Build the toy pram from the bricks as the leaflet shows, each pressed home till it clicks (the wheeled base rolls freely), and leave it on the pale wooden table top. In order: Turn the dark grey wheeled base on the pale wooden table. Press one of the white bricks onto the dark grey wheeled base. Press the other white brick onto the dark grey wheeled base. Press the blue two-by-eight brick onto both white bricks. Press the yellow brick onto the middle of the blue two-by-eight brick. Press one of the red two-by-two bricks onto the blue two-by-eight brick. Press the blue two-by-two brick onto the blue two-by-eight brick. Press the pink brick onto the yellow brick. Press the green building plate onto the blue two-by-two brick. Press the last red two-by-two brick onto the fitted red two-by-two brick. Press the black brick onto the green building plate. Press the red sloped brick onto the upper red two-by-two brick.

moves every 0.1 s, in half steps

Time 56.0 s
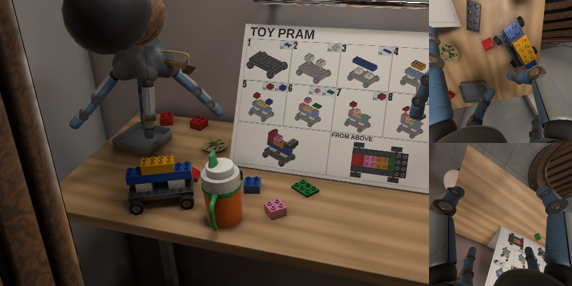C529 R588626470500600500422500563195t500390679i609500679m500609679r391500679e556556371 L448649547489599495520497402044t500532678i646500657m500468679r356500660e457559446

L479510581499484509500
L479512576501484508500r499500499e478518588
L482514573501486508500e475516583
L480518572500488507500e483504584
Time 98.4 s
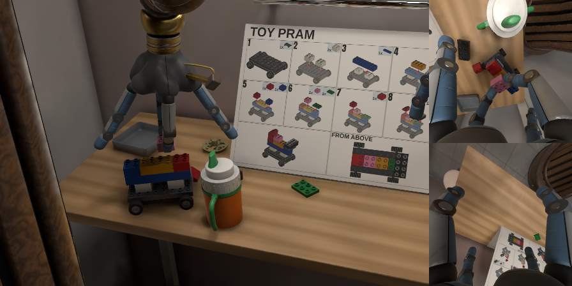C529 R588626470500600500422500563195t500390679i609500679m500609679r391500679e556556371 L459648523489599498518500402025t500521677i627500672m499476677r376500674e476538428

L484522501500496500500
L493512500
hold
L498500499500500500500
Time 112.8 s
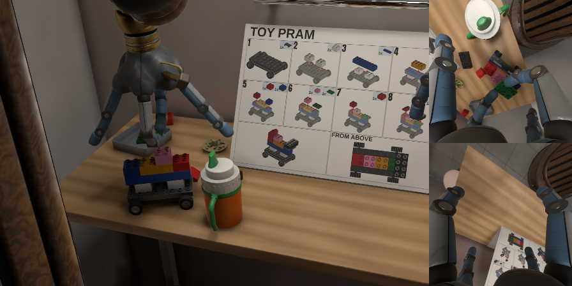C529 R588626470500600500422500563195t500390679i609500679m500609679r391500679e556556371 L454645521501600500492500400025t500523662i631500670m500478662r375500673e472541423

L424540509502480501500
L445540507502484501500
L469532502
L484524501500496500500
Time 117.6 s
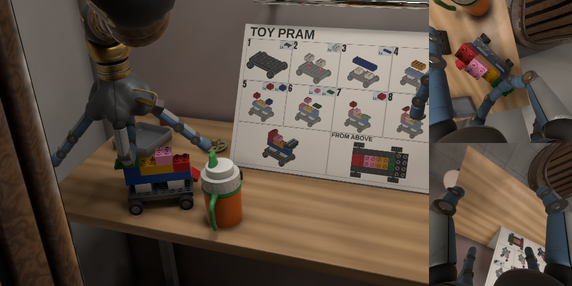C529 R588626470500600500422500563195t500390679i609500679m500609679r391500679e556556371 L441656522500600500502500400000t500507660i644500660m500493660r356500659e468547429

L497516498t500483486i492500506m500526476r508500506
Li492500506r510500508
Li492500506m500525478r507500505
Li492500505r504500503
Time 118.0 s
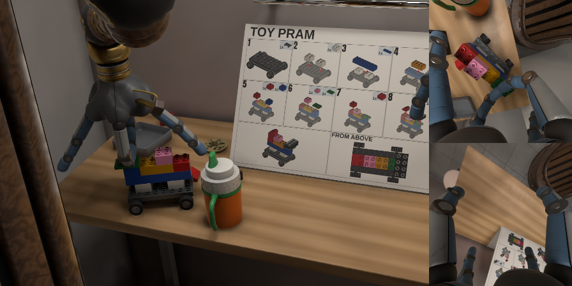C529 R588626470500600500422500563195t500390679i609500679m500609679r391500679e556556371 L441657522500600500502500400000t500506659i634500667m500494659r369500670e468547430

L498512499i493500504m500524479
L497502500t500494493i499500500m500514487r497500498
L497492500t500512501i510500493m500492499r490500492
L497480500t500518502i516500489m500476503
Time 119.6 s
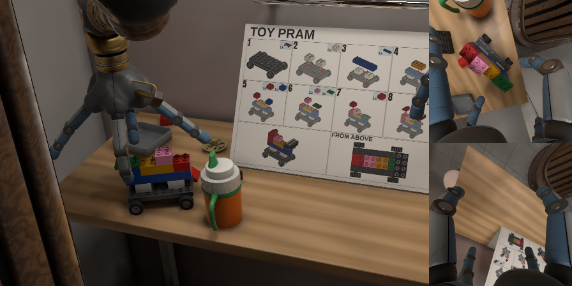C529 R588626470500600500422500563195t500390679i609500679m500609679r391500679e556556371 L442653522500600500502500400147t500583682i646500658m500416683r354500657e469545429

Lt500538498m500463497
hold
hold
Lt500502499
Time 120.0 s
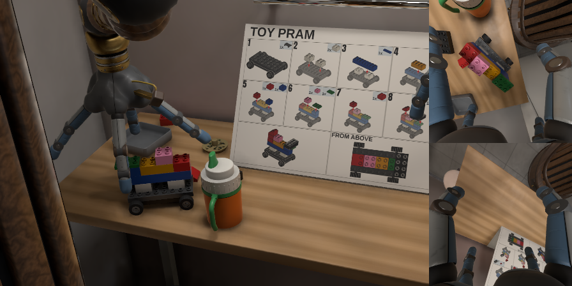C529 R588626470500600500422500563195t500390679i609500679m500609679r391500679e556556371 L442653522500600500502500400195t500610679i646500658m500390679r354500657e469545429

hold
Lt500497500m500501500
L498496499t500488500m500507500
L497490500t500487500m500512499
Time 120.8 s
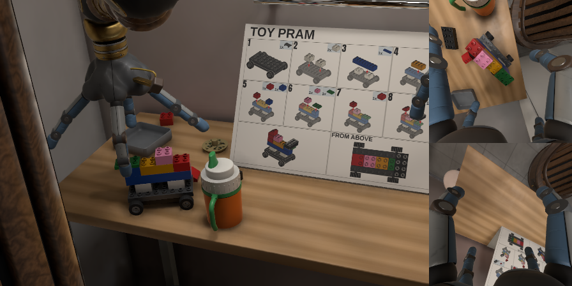C529 R588626470500600500422500563195t500390679i609500679m500609679r391500679e556556371 L441647525499600500506500400165t500593679i646500658m500408679r354500657e471544430

L487484542495484504500t500495500m500511500
L485496551495482504500t500493500m500512500
L485504555495480506500t500493500m500512500
L486506554495480506500t500492500m500512500
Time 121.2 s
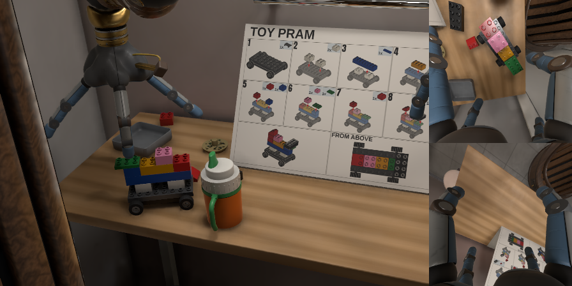C529 R588626470500600500422500563195t500390679i609500679m500609679r391500679e556556371 L438646536495600495521496402143t500585679i646500658m500422679r354500657e474545443

L486506554496482505500t500493500m500512500
L484508553498482506500t500492500m500512500
L483510554498480506500t500492500m500512500
L485510555498480506500t500492500m500512500
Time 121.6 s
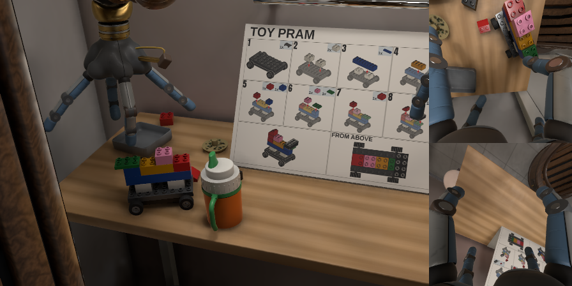C529 R588626470500600500422500563195t500390679i609500679m500609679r391500679e556556371 L435648548491599491535495407120t500575679i646500658m500436679r354500657e474547458

L485512555498480506500t500492500m500512500
L484512553498480506500t500490500m500512500
L484512553500482507500t500488500m500512500
L484512553500482507500t500488500m500512500
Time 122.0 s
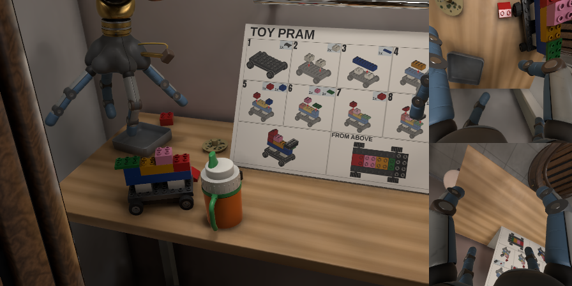C529 R588626470500600500422500563195t500390679i609500679m500609679r391500679e556556371 L432651559487598487549495413093t500563679i646500658m500450679r354500657e472547473

L484512553500482507500t500488500m500512500
L484514553500482507500t500487500m500512500
L484516553500482507500t500487500m500513500
L485516551498482506500t500487500m500506500
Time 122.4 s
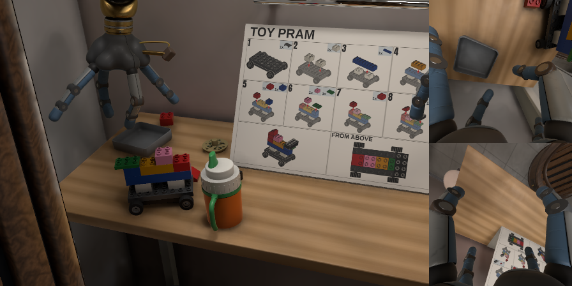C529 R588626470500600500422500563195t500390679i609500679m500609679r391500679e556556370 L429654571483597483561497421064t500547679i646500658m500464679r354500657e468547488

L486516547500484507500t500487500m500506500
L487516542501486506500t500487500
L490520535502488504500t500495498i499500500m500510497r501500501
L491522526500490503500t500499500i500500499m500501500r499500500
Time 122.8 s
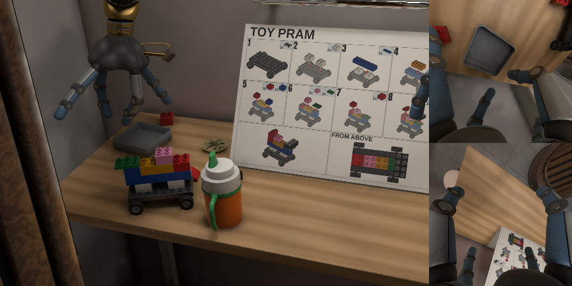C529 R588626470500600500422500563195t500390679i609500679m500609679r391500679e556556370 L427659580481596481569499428045t500535678i645500659m500470678r355500658e462546500

L494520515t500498500i501500499
L496518509502498501500
L496514505r501500501
L497510500m500499500
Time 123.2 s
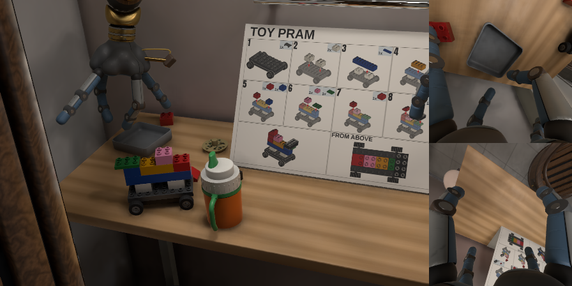C529 R588626470500600500422500563195t500390679i609500679m500609679r391500679e556556370 L426663582480596480571500429045t500533679i647500657m500468679r354500657e458547504

L498506499
hold
hold
hold
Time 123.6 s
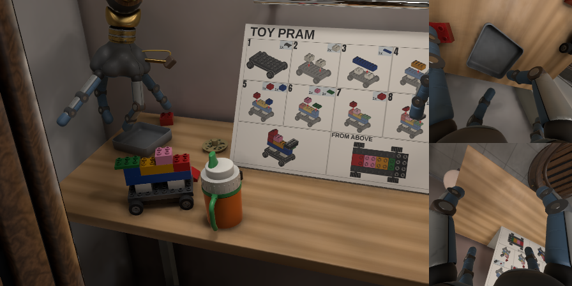C529 R588626470500600500422500563195t500390679i609500679m500609679r391500679e556556370 L426663582480596481571500429045t500533679i646500657m500468679r354500657e458547504

hold
hold
L498500496
hold
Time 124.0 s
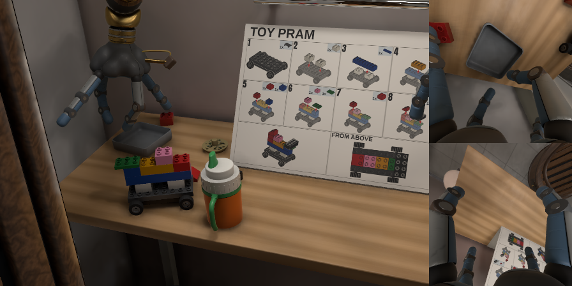C529 R588626470500600500422500563195t500390679i609500679m500609679r391500679e556556370 L426663581480596481570500429045t500533679i646500657m500468679r354500657e458547504

hold
L497510500e495496514
L497520500
L498520499
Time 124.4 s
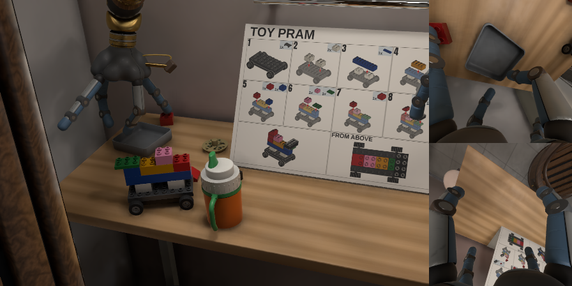C529 R588626470500600500422500563195t500390679i609500679m500609679r391500679e556556370 L426666581480596481570500429045t500533679i646500657m500468679r354500657e457547505

L498516499
L497510500
L500506497i499500501
L506504492i498500501
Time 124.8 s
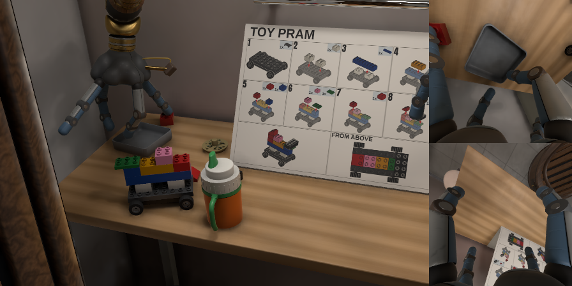C529 R588626470500600500422500563195t500390679i609500679m500609679r391500679e556556371 L426668581482597482571500429045t500533679i648500656m500468679r354500657e457548505

L513502485i498500502
L522502474
L529500464i497501503
L532500456i497501503
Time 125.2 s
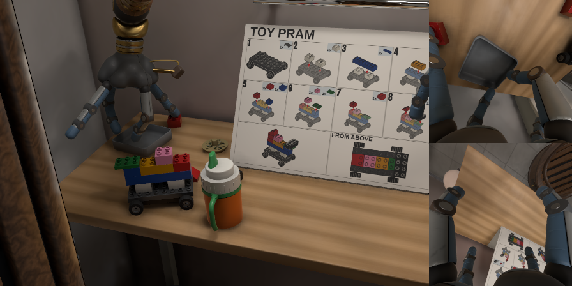C529 R588626470500600500422500563195t500390679i609500679m500609679r391500679e556556371 L432668576482597482571501429045t500533679i648499656m500468679r354500657e460549499

L531500453496500502500i495501504e519498470
L528502451i497501503e521496468
L526502450
L519502450i496501504
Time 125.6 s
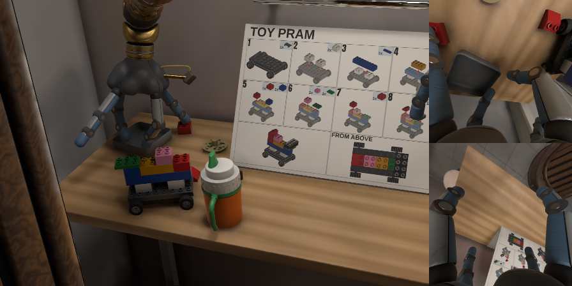C529 R588626470500600500422500563195t500390679i609500679m500609679r391500679e556556371 L438668566482597482571500430045t500533679i648500655m500468679r354500657e465549490

L511502454i494501505
L504502464
L502502474
Li495501504
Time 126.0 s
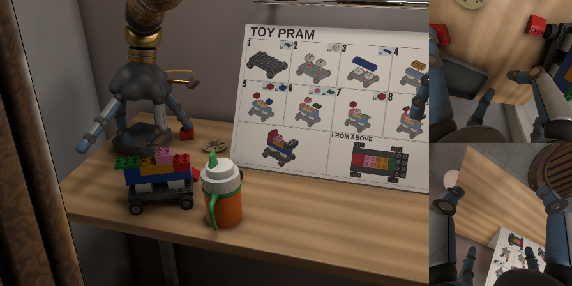C529 R588626470500600500422500563195t500390679i609500679m500609679r391500679e556556371 L439668559482597482571500430045t500533679i646500657m500468679r354500657e467549482

L497502493
hold
Li494502505
L498500496t500502500m500497500
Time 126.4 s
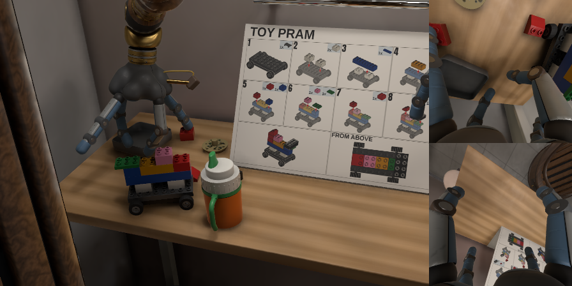C529 R588626470500600500422500563195t500390679i609500679m500609679r391500679e556556371 L439668559482597482571500430045t500533679i646500657m500468679r354500657e467549482

L498494496t500508500m500492500
L498486496t500508500i493501506m500491500
L497480498i494500505
L497474500i500499500m500497500
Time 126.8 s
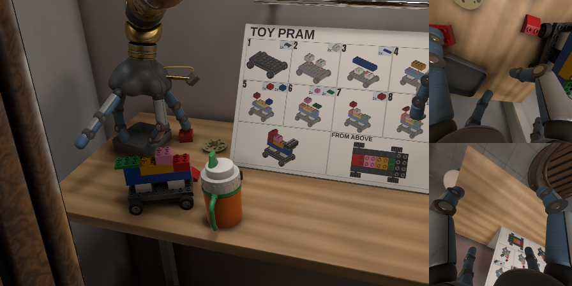C529 R588626470500600500422500563195t500390679i609500679m500609679r391500679e556556371 L439664559481596481571500429062t500541679i640501662m500459679r354500657e468549481

L500470500t500501500i505499496
L502468501500502500500i506499495
L512466514501512496500e513484502
L524466528501522491500
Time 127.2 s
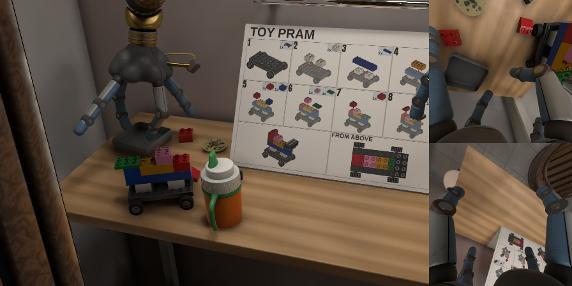C529 R588626470500600500422500563195t500390679i609500679m500609679r391500679e556556371 L442657561482597483566499425063t500541679i645500658m500459679r354500657e471546480

L533482536503528490500
L537500541504532488500
L541512542504534488500
L538516543505534489500
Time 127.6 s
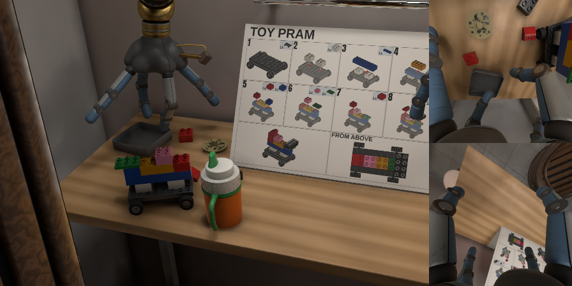C529 R588626470500600500422500563195t500390679i609500679m500609679r391500679e556556371 L451658570486598488546496411063t500541679i646500658m500459679r354500657e470546483

L538518543507534487500e490504525
L539518541507534487500e488502526
L539518541508532489500e487504525
L535520537509528491500e484504525
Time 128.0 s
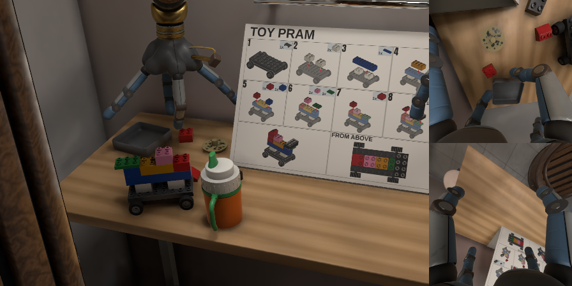C529 R588626470500600500422500563195t500390679i609500679m500609679r391500679e556556370 L460662580492600495522497403063t500541679i646500658m500459679r354500658e468547488

L528524530507524493500
L521528522505520494500
L511526513504512495500
L504520505
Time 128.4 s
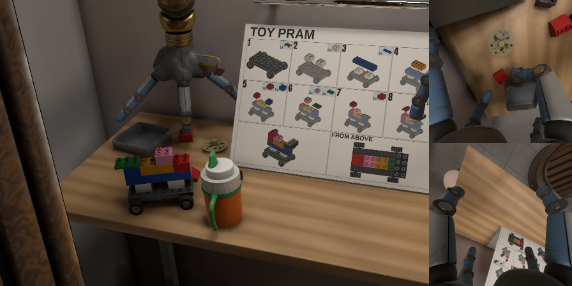C529 R588626470500600500422500563195t500390679i609500679m500609679r391500679e556556370 L464668584494600499510499400063t500541679i646500658m500459679r354500658e464548492

L500510503
hold
hold
L493514493501504498500t500497500m500503500
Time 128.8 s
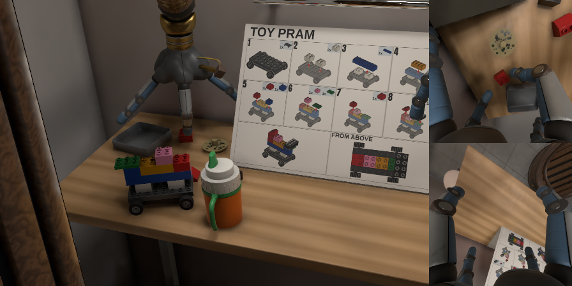C529 R588626470500600500422500563195t500390679i609500679m500609679r391500679e556556370 L464669584495600499510500400063t500541679i646500658m500459679r354500658e463549493

L490530490501506498500t500491500m500509500
L490532493500504500500t500488500m500512500
L494522498t500488500m500513500
L498510499t500487500m500513500
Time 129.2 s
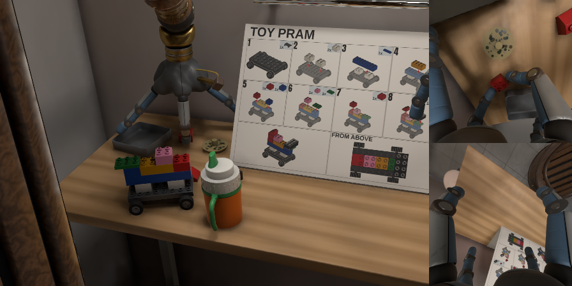C529 R588626470500600500422500563195t500390679i609500679m500609679r391500679e556556370 L463675583495600499507500400038t500528679i646500658m500471679r354500658e460551494

L497502500t500496498m500506497
Lt500487493i496500504m500519490r503500503
L498496499t500495498i500500501m500507497r501500500
L497486498t500486494i495500505m500518492r503500503
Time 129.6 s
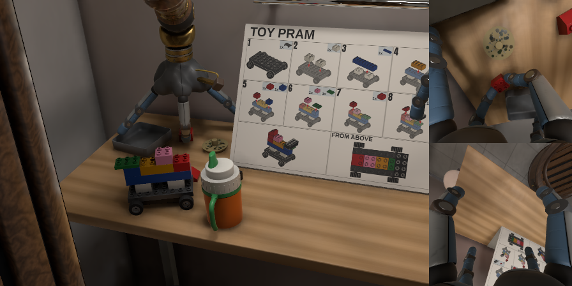C529 R588626470500600500422500563195t500390679i609500679m500609679r391500679e556556370 L463675583495600500507500400027t500523678i645500659m500476678r356500659e460551494

L494472495t500477488i494500505m500531482r505500504
L486456485t500471481i491500507m500541471r508500506e524492470
L478444472500498500500t500473482i492500506m501539473r508500506e531492453
L468440455500496500500t500474484i494500504m501537475r508500506e527498438
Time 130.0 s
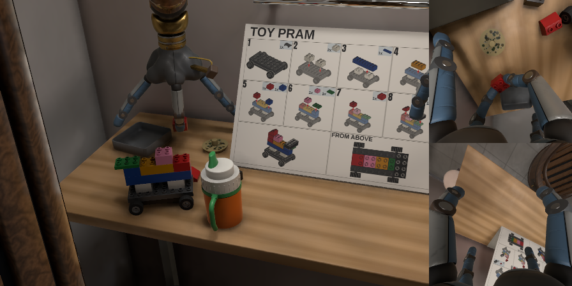C529 R588626470500600500422500563195t500390679i609500679m500609679r391500679e556556370 L460665579495600500508501400025t500521678i631500669m499477678r364500665e465550486

L461442442500494500500t500476485i498500502m502536476r508500505e522500429
L459446431r508500505e520500425
L462450423497496500500i502500499m502535477r508500505
L474454420497496500500m501535477r508500505
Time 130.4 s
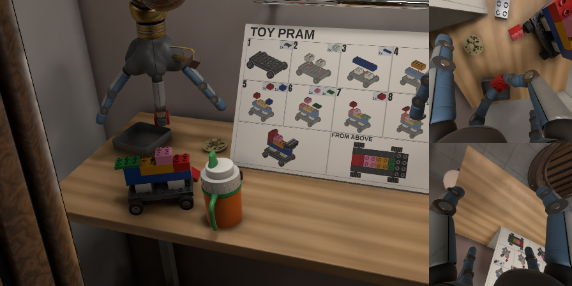C529 R588626470500600500422500563195t500390679i609500679m500609679r391500679e556556371 L453653564496600501511501401025t500521678i630500670m500477678r373500671e469550468

L488458417t500477486i498500501r508500505
L502462412i499500501r509500504
L514466409
L527472408e521466419
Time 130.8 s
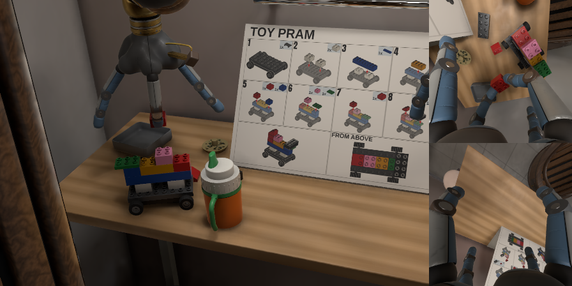C529 R588626470500600500422500563195t500390679i609500679m500609679r391500679e556556371 L454645545496600501512501401025t500522678i627500673m499477678r383500676e473547448

L534478409r503500501e520462421
L538486414497502500500e515466425
L536494423
L530506438
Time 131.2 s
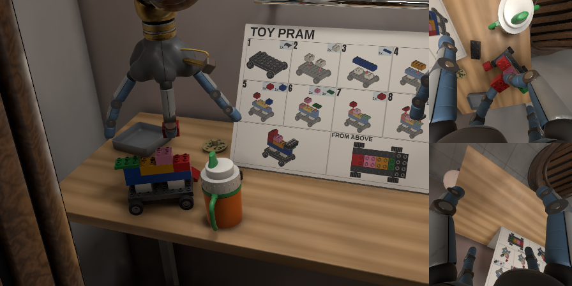C529 R588626470500600500422500563195t500390679i609500679m500609679r391500679e556556371 L463643527496600500511501401025t500522678i627500672m499477678r385500677e476539430

L523518455499500502500
L512522474
L503518490
L498510496
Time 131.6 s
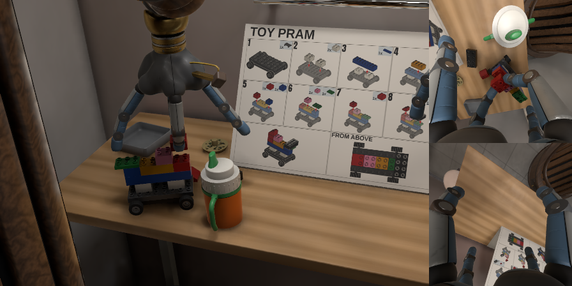C529 R588626470500600500422500563195t500390679i609500679m500609679r391500679e556556371 L465647522495600500511501401025t500522678i627500672m499477678r385500677e475538426

hold
L497500500
hold
hold
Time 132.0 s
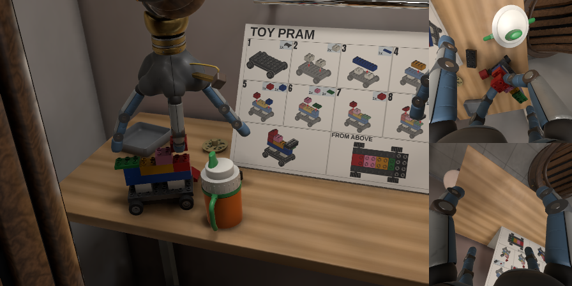C529 R588626470500600500422500563195t500390679i609500679m500609679r391500679e556556371 L465647522495600500511500401025t500522678i627500672m499477678r385500677e475538426

hold
L500506500499502502500
L500514500
L500516500
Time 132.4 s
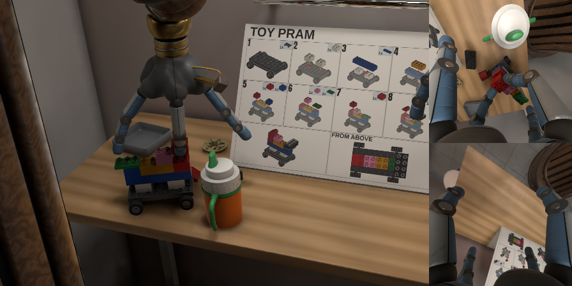C529 R588626470500600500422500563195t500390679i609500679m500609679r391500679e556556371 L466649522494600499510500401025t500522678i627500672m499477678r385500677e475539426

L497512500498500499500
L496510499
L496510499
L496508499
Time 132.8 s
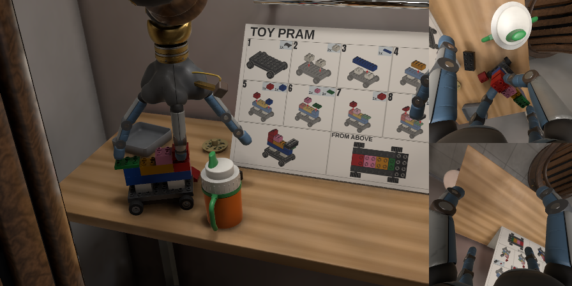C529 R588626470500600500422500563195t500390679i609500679m500609679r391500679e556556371 L466652522495600499510499401025t500522678i627500672m499477678r385500677e474540428

L496506499
L496504499
L496504502m502534478
L497506500
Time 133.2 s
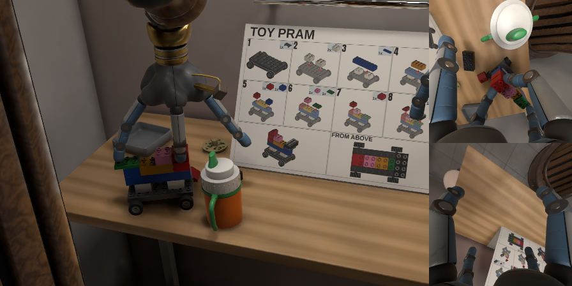C529 R588626470500600500422500563195t500390679i609500679m500609679r391500679e556556371 L465653523495600499510499401025t500521678i627500672m500477678r385500677e474541428

L497510500
L497514498
L497516498
L497512498
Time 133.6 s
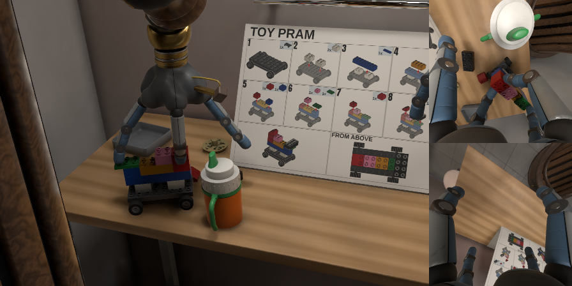C529 R588626470500600500422500563195t500390679i609500679m500609679r391500679e556556371 L465654523495600499510499401025t500521678i627500672m500477678r385500677e473541428

Lm502535477
hold
hold
L498506499t500488493i501500499m501519490
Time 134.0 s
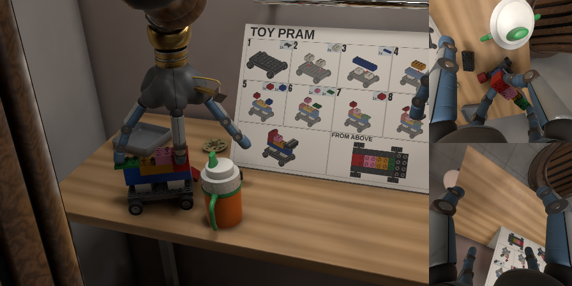C529 R588626470500600500422500563195t500390679i609500679m500609679r391500679e556556371 L465654523495600499510499401025t500521678i627500672m500477678r385500677e473541428

L497500498t500499500i501500500m500501500
L497500498t500501500m500499500
Lt500501500i502500499m500499500
Lt500502499m500499499
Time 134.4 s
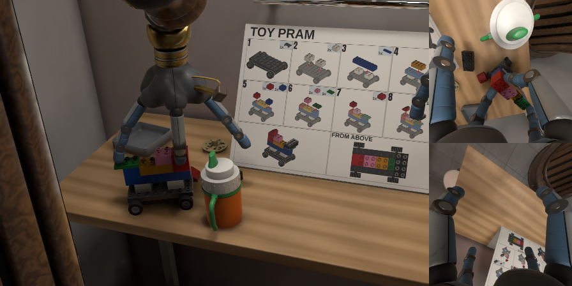C529 R588626470500600500422500563195t500390679i609500679m500609679r391500679e556556371 L465654522495600499510499401029t500524678i628500672m499475678r385500677e473541428

L498498499t500503500m500498500r498500499
L498488499t500508500i508500495m500493500r487500493
L498474503500502500500t500507501i510500493m501492501r483500491
L492456519499508504500i508500494m501495501r478500487
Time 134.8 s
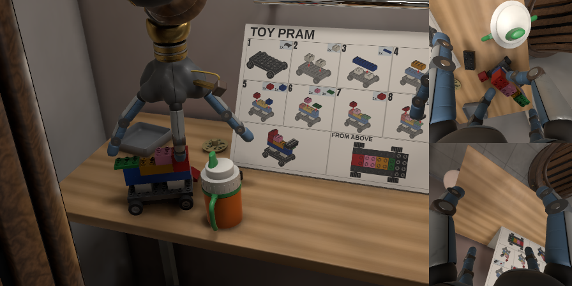C529 R588626470500600500422500563195t500390679i609500679m500609679r391500679e556556371 L465650523494600499509499400043t500531678i635500667m500468679r372500670e474540427

L483448537496514509500i506500496
L475464558493520513500i506500495r489500492
L467488573491524516500i508500493r492500493
L464516573490526517500i505500496r494500495
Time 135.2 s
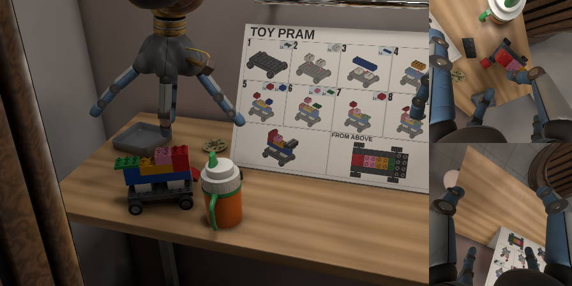C529 R588626470500600500422500563195t500390679i609500679m500609679r391500679e556556371 L459644536483598495493494400045t500532679i640500663m500467679r358500660e474544437

L466536564490528517500i505500496
L468554551489526515500i505500496r498500498
L472562539491520513500i504500496
L478560526494514508500
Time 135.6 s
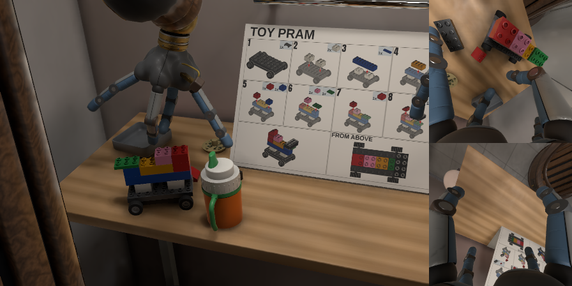C529 R588626470500600500422500563195t500390679i609500679m500609679r391500679e556556371 L453656547470595491477483404045t500532679i645500659m500467679r355500658e467553454

L488552513498510503500i502500498r499500500e483514537
L494536505
L499522502
L498510499
